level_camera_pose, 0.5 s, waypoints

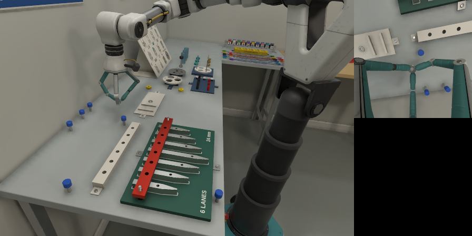R -198 405 702, 0 100 0, -77 0 -63, 15, tips 0 -14 167, 11 6 167, -12 7 167. Base. Camera 473, 4 54 84, 100 -7 0
R450601425500600500423500437015t500500500i500500500m500500500 B500500500

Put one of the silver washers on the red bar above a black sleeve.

R467601378500600500423500437000t500503499i495497497m505497497
